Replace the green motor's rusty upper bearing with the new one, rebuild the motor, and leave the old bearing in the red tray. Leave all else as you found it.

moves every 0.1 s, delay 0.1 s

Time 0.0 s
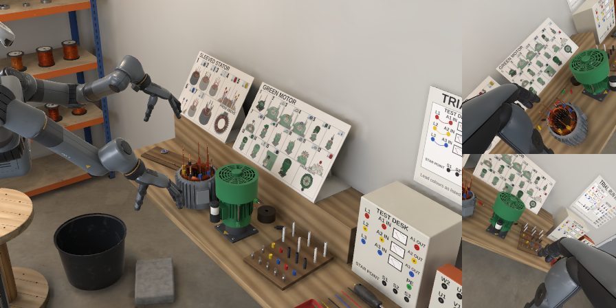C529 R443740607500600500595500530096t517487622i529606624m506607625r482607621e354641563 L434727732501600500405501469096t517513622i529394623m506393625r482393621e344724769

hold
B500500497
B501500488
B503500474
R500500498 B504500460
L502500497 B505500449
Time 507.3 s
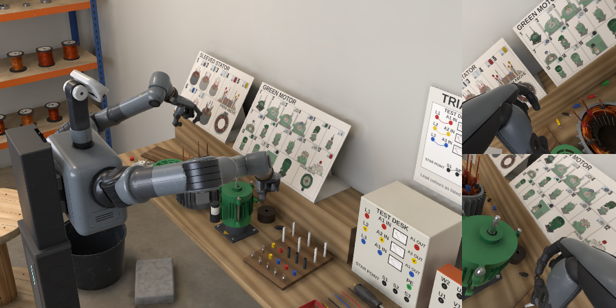C529 R526772673500600500546499589000t517535607i525555609m506545564r487542557e476696574 L453752767500600500421500438029t517484608i527422609m506456575r487460566e358754767

R457489501
R453498500
R464506500
R480513501
R493514501
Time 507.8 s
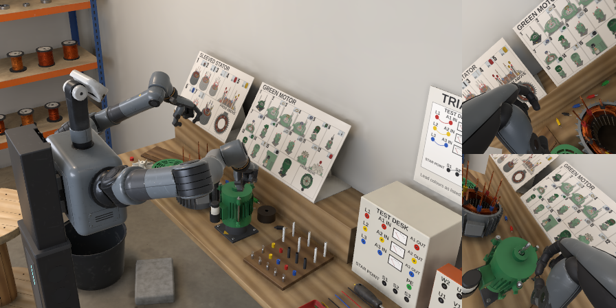C529 R507769673501600500546500589000t517535607i525555609m506545564r487542557e473696568 L452752767500600500421500438029t517484608i527422609m506456575r487460566e358754767

R498511500e502500504
R500506500
hold
hold
hold
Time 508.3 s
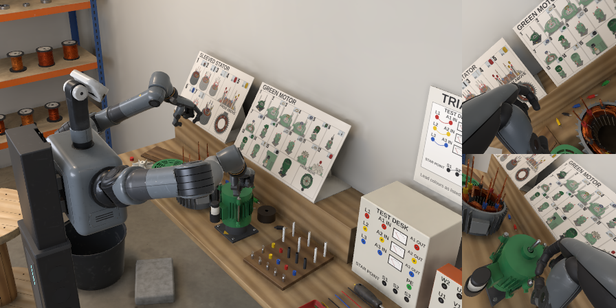C529 R505773673500600500546500589000t517535607i525555609m506545564r487542557e473697569 L452752767500600500421500438029t517484608i527422609m506456575r487460566e358754767

hold
hold
R500499499
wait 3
R500503500t502509496i500491495m500500499r500501499
R500506500t502510496
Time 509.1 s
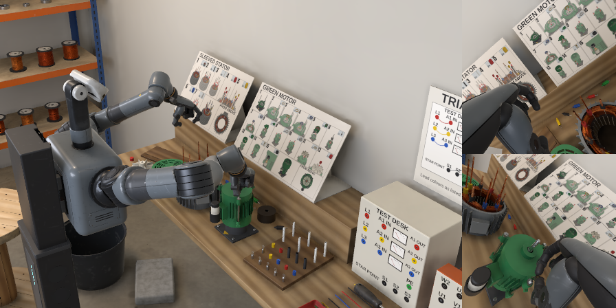C529 R505773673500600500546500589000t517535607i525555609m506545564r487542557e473697568 L453752767500600500421500438029t517484608i527422609m506456575r487460566e358754767

R500507500
R500506499
R500505499
R500504500
hold
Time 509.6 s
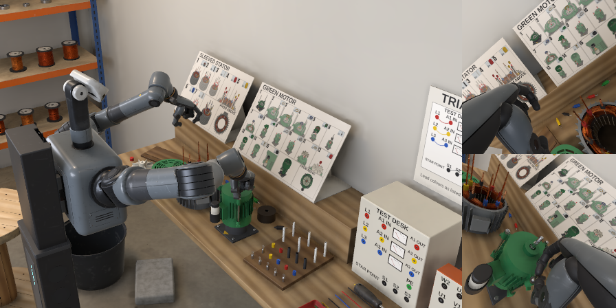C529 R505776673500600500546500589000t517535608i525555609m506545563r486543556e474698569 L453752767500600500421500438029t517484608i527422609m506456575r487460566e358754767

R500502500
R501501501500501500500
R501501501500503500500
R501500500500506500500
R502500499500508500500
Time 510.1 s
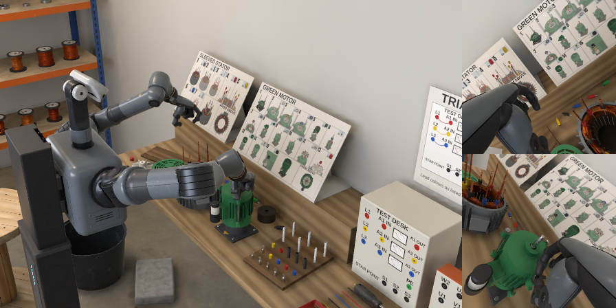C529 R505777673500600500548500588000t517535608i525554609m506545563r486543556e475698569 L452752767500600500421500438029t517484608i527422609m506456575r487460566e358754767

R501500498500509500500
R500500497500510499500
R499500498500512500500
R499500499500513500500
R498501500500515500500
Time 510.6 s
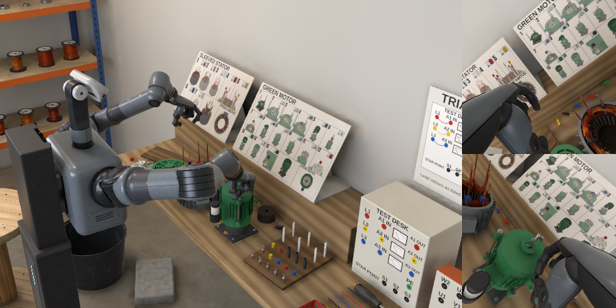C529 R505777673500600500564500577000t518535608i525555609m506545563r486543556e475699569 L452752767500600500421500438029t517484608i527422609m506456575r487460566e358754767

R498501501500516500500
R499500502500516500500e504495511
R500500502500517500500
R501500501500518500500
R502501500500519500500
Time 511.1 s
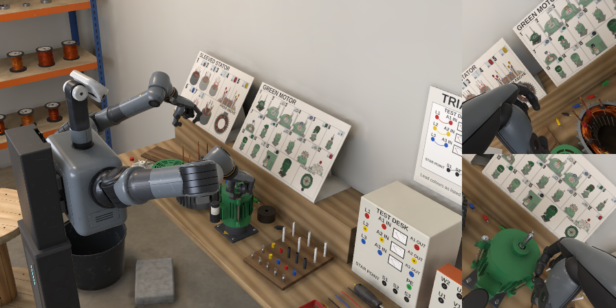C529 R505777673500600500585500553000t517535608i525555610m506545563r486543556e477698574 L452752767500600500421500438029t517484608i527422609m506456575r487460566e358755767

R502501498499520500500
R501501497499521500500
R500502497500522500500
R500502497500523500500e505493521
R499502497499524500500
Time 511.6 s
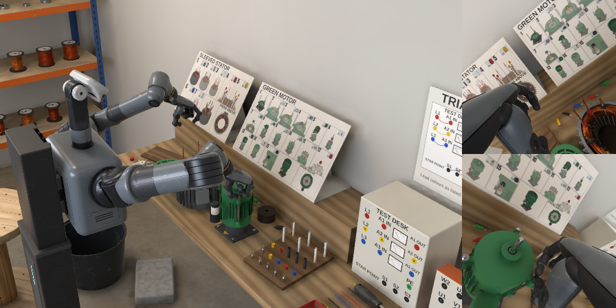C529 R505777672500600501598500518000t517535608i525555609m506545563r486543556e480696583 L452752768500600500421500438029t517484608i527422609m506456575r487460566e358754767

R499502498499525500500
R499502500499526500500
R499502500499526500500
R499503501500526500500
R500503502500528500500e502497529
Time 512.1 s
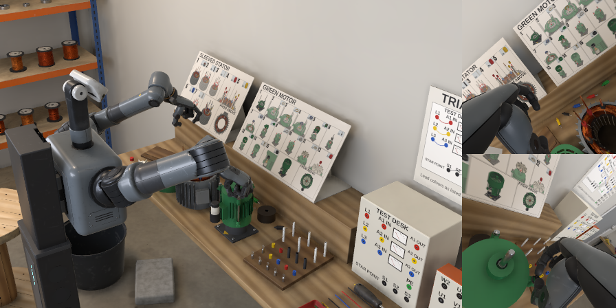C529 R505777672500600500596500471000t517535608i525555609m506545563r486543556e483694596 L452752767500600500421500438029t517484608i527422609m506456575r487460566e358754767

R501503502500529501500
R501502502499529501500
R501502501499530500500
R501502500500530500500
R500502500500531500500e501503521
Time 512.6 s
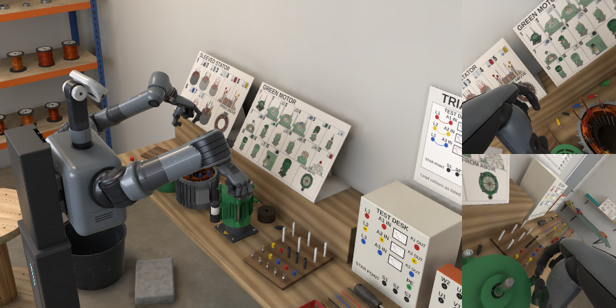C529 R504778672501600500568500426000t516535608i525555609m506545563r486543556e484695609 L452752767500600500421500438029t517484608i527422609m506456575r487460566e358755767

R499502500500530501500
R499502500499519501500
R500502500
R500502500500501500500
hold
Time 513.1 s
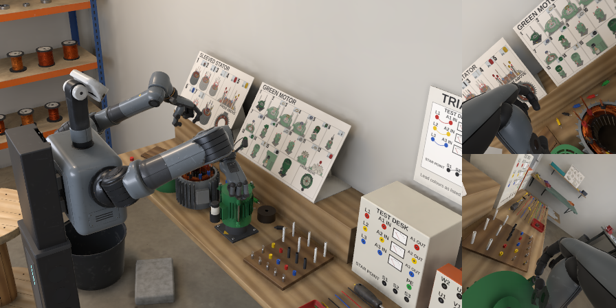C529 R504778672500600500539499408000t516535608i525555609m506545563r486543556e484695614 L452752767500600500421500438029t517484608i527422609m506456575r487460566e358754767

hold
R500500500500500501500t504511494i499490493e498497502
R500499500t504512494i499489493e496493502
R500498500e495491503
R500497500e496492502
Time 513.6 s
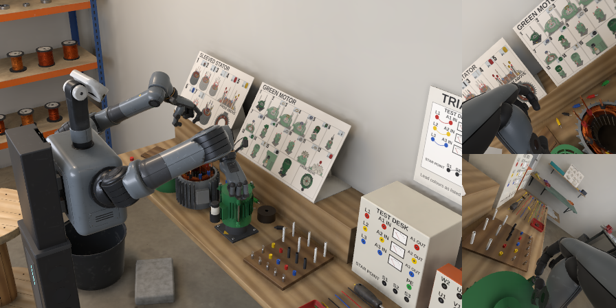C529 R504778672500600500539500408000t517535608i525555609m506545563r486543556e483694615 L453752767500600500421500438029t517484608i527422609m506456575r487460566e358754767

Ri499489492e497495501
hold
hold
hold
R501497500500499500500t502506497i500494496
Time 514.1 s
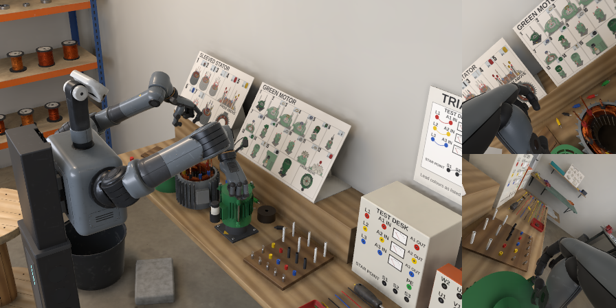C529 R504777672500600500539500408000t517535608i525554610m506545563r486543556e482692615 L453752767500600500421500438029t517484608i527422609m506456575r487460566e358755767

Rt500500499i500500501
R501498500500498500500t500499500i500501500
Rt500498500i500504501
R500501499500498500500t500495500i501508500m500499505r500498504
R500501499500495500500t500497500m500500506r500497506
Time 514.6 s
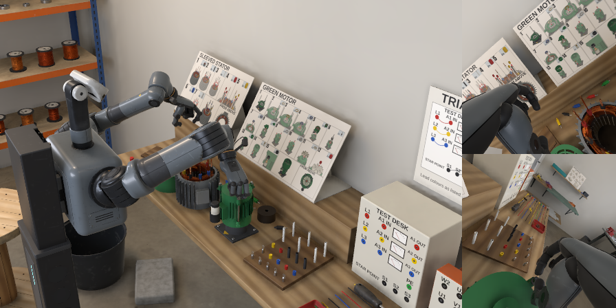C529 R504777672500600500542500409001t517533608i525557610m506544564r486543557e482692615 L453752767500600500421500438029t517484608i527422609m506456575r487460566e358755767

R500500499500478500500m500501507r500498508
R501501499501460500500m500500506
R501501499501451500500m500500505r500500504e499495466
R501501499500450501500m500499504
R501501500500449501500r500500502
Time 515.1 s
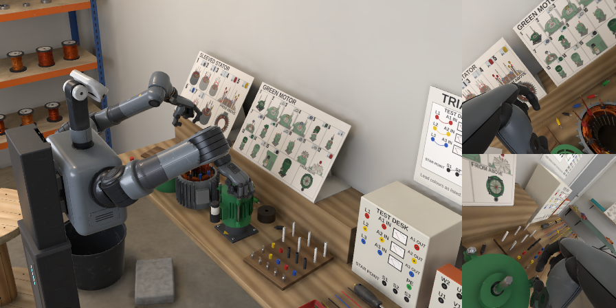C529 R505777672500600500590500456005t517531608i525562610m506544574r487540566e482690601 L452752767500600500421500438029t517484608i527422609m506456575r487460566e358754767

R501501501501450500500i500499499e494506452
R501500501501449500500
R501500501501449500500
R501500500501449501500e488513456
R501501501500450501500
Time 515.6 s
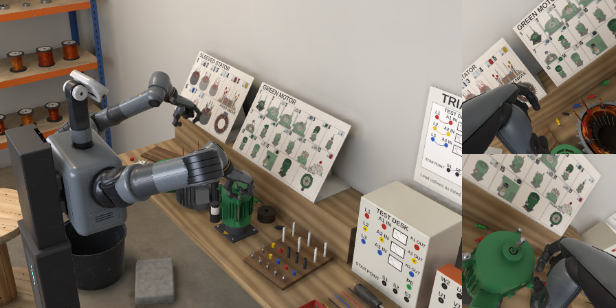C529 R505777673500600499588501547004t517531608i525561609m506544575r487540567e477695576 L452752767500600500421500438029t517484608i527422609m506456575r487460566e358754767

R501500502501455500500
R500501501501459501500e492499488
R501501500501463501500
R501500501501467500500
R501500501500469500500e503501505
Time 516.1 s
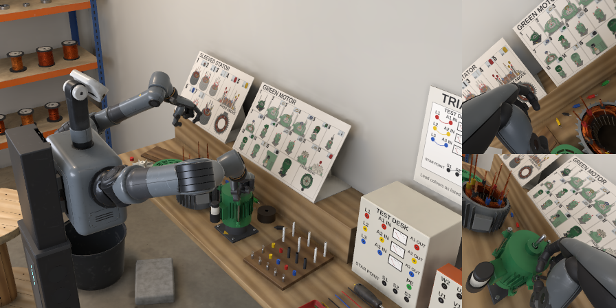C529 R505778673500600500534500594004t517531608i525561609m506544575r487540567e474695571 L452752767500600500421500438029t517484608i527422609m506456575r487460566e358754767

R500500501500468500500e508512503
R498501501500466501500e512522502
R498501501500463501500e515524508
R498501501500460501500
R498501502500455501500
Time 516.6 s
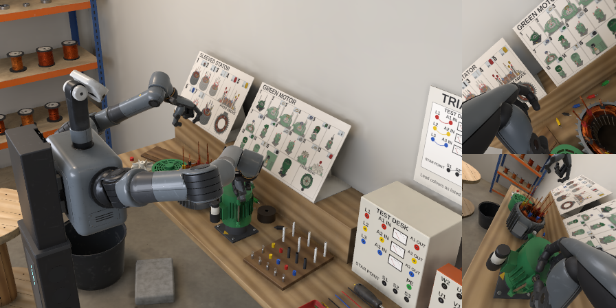C529 R505778674500600500470500595004t517531608i525561609m506544575r487540567e480704575 L453752767500600500421500438029t517484608i527422609m506456575r487460566e358755767

R497501502500450500500
R497501501500448500500e518514538
R498501499500449501500
R498501499500449501500e512511543
R499501499499456500500
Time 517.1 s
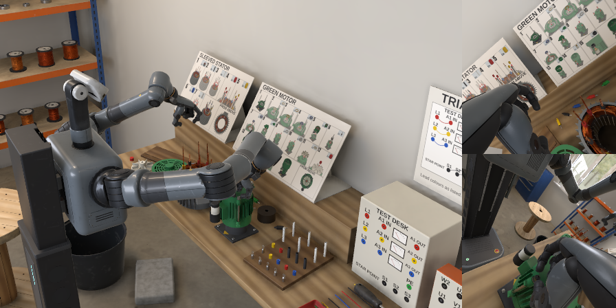C529 R504778674499600501406499533004t517531608i525561609m506544575r487540567e489712594 L453752767500600500421500438029t517484608i527422609m506456575r487460566e358754767

R500500500499476499500
R500500499
hold
R500500498499500500500
hold
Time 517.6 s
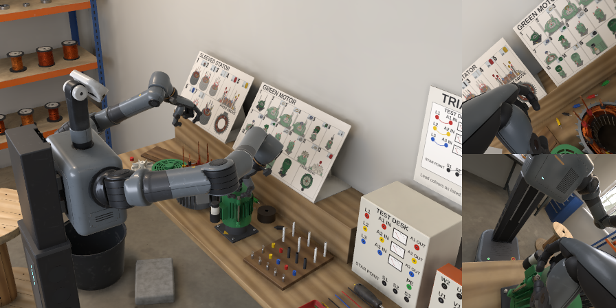C529 R504778674500600500401500512004t517531608i525561609m506544575r487540567e490713599 L452752767500600500421500438029t517484608i527422609m506456575r487460566e358754767

hold
hold
Rt501502499i500499500
R500500500500501500500t501505499i500495500
R500500500500502500500t500505500
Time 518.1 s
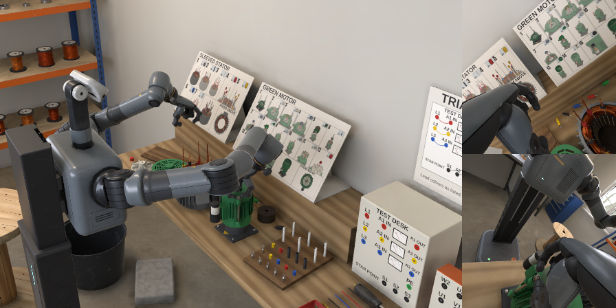C529 R504778674500600500401500513002t517533607i525559609m506544575r487540567e490713599 L452752767500600500421500438029t517484608i527422609m506456575r487460566e358754767

R500500500500502500500i500495500
R499500500500502500500t500498500i500495500
Rt500500499i500499499
R500501500500501500500t501503498i500498498m500500498r500500498
R501501500500505500500m500500497r500500497
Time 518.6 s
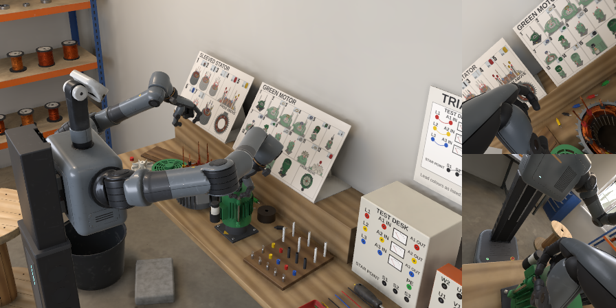C529 R504778674500600500401500516000t517534607i525555608m506544574r487540566e490713599 L452752767500600500421500438029t517484608i527422609m506456575r487460566e358754767

R501500500500522499500t501505498i500497499e497494483
R501500500500540499500m500500497r500500497
R501500500500549500500i500496498m500500497e488488460
R501501499500550500500t501506498i500495497r500501498
R501500499500551500500m500500497r500501498
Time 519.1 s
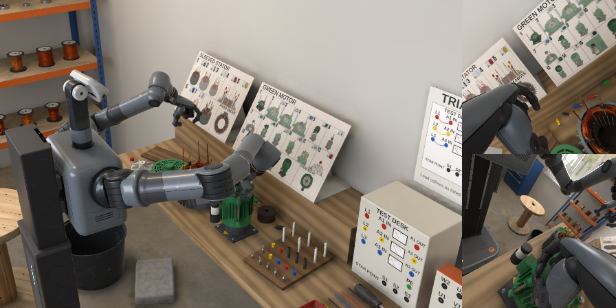C529 R505778674500600499434501575000t517534607i525555609m506544570r487541562e485708583 L453752767500600500421500438029t517484608i527422609m506456575r487460566e358754767

R502500499500550500500e481484467
R501500499500545499500t501507497i499493496m500500498r500501498
R501500499500538499500e485484483
R501500499501535500500t501508497i499492496m500501498r500501497
R501500499500534500500
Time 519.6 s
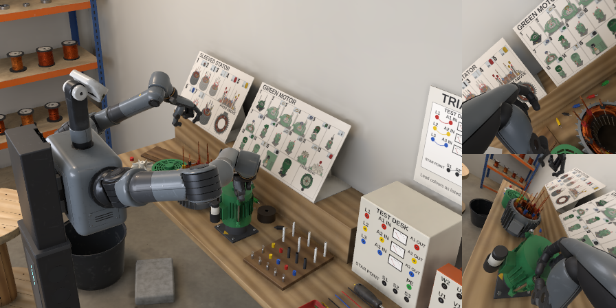C529 R505778673500600499507501600000t517535607i525555609m506544567r487542559e477701571 L452752767500600500421500438029t517484608i527422609m506456575r487460566e358754767

R500500499500533499500t502509496i499491495m500501498e493495493
R500500499500533499500
R500500499500537500500
R500500499500541500500
R499500499500544499500m500500499r500500499
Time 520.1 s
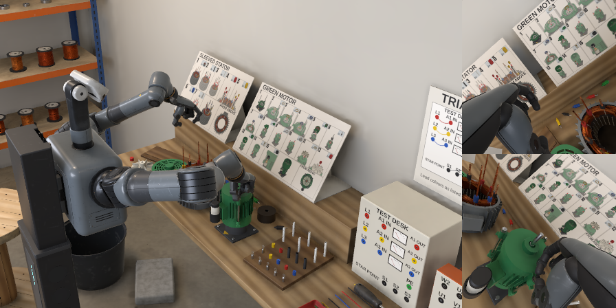C529 R505778673499600499567501575000t517535607i525555609m506545565r486543558e476701570 L453752767500600500421500438029t517484608i527422609m506456575r487460566e358755767

R499500499500548499500e513495526
R499501499500550499500
R499501500499551499500e515490545
R500501500499551500500
R500501500499551500500
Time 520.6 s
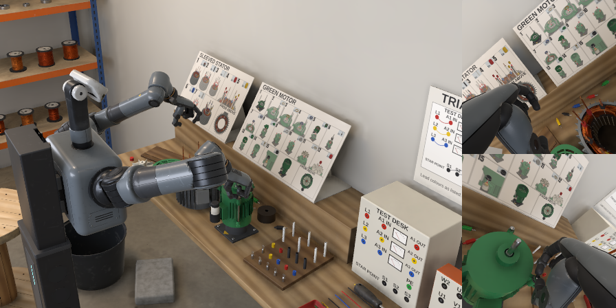C529 R505778672500600501600500493000t516535607i525555609m506545564r486543557e483698588 L452752767500600500421500438029t517484608i527422609m506456575r487460566e358754767

R499501500499551500500e507496549
R499501500498552500500
R499501501498552500500
R499501501499550500500e499499538
R499500500499538501500e495492530
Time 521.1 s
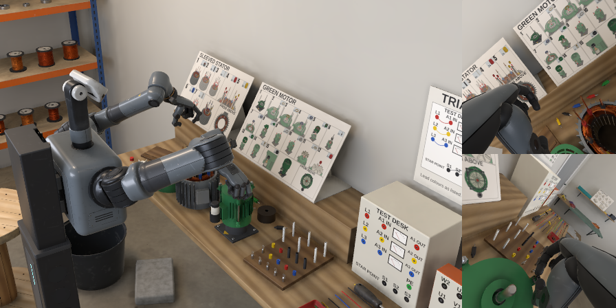C529 R504778672501600501553500415000t516534607i525555609m506545564r486543557e485697610 L452752767500600500421500438029t517484608i527422609m506456575r487460566e358754767

R500500500499518501500
hold
hold
Rt504509496m500500499
Rt502505499i500496498
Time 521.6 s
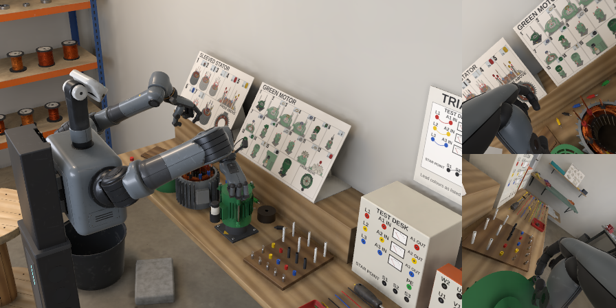C529 R504778672501600500539500408000t516534607i525555609m506545564r486543557e484696614 L452752767500600500421500438029t517484608i527422609m506456575r487460566e358754767

R501500500499499501500t500499500i500501500m500500501
R501500500500498501500m500500501
R500501500500498501500t500498500i500502500
R500501500500498501500t500497500i500503500
R500501500500495500500t500496500i500504500
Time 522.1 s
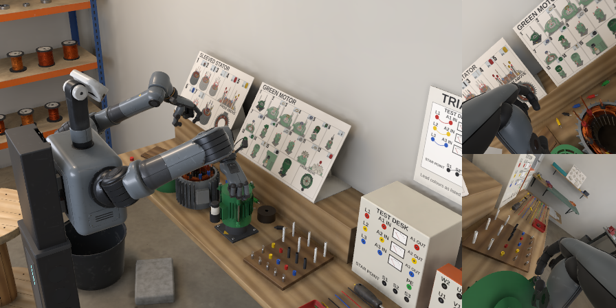C529 R504778672500600500542500409002t515532607i525556609m506545564r486543557e484696614 L453752767500600500421500438029t517484608i527422609m506456575r487460566e358754767

R500500499500478500500
R501500499500460500500t500499500i500503500m500499502r500499502e498494476
R501500499500451500500t501501500i500502500m500499505r500499505
R501500500500449500500m500500506r500498506
R501499500500449501500m500500506r500498506e496500455
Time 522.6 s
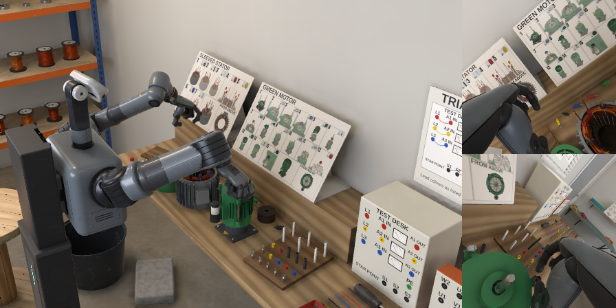C529 R505778672500600500590500455005t516531607i525561609m506544569r487541561e483694600 L452752767500600500421500438029t517484608i527422609m506456575r487460566e358755767

R502500500500449501500t501501500m500500506r500499505
R501500501501449500500
R501500501501449500500e488510452
R501499501501449501500r500500501
R501499501501450501500
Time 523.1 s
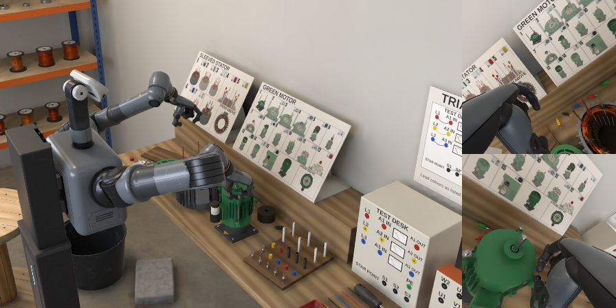C529 R505778673500600499588500547004t517531607i525561609m506544574r487540566e478698576 L453752767500600500421500438029t517484608i527422609m506456575r487460566e358754767

R501500501501454501500
R501500501501458501500e491497488
R501500501501462501500
R501499501501467500500
R501500501500469500500e503499506
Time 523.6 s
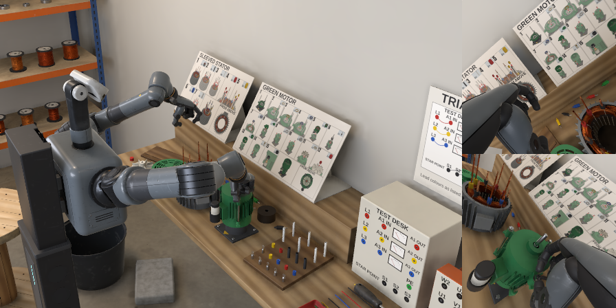C529 R505778673500600500532500595004t517531607i525561609m506544574r487540566e475697570 L452752767500600500421500438029t517484608i527422609m506456575r487460566e358754767

R500500501500469500500e508509506
R499501501500466500500e512520505
R498501501500463500500e515525508
R498500501500459501500
R498500501500454501500
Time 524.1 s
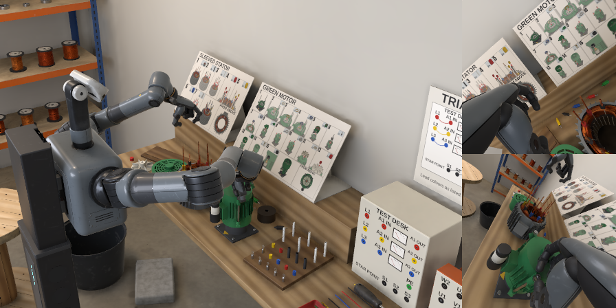C529 R505779673501600499468501595004t517531607i525561609m506544574r487540566e481706575 L453752767500600500421500438029t517484608i527422609m506456575r487460566e358754767

R497500502500451501500
R497500501500449501500
R498500500500449500500e515513541
R499500499500449500500
R499500499499458500500e507506536
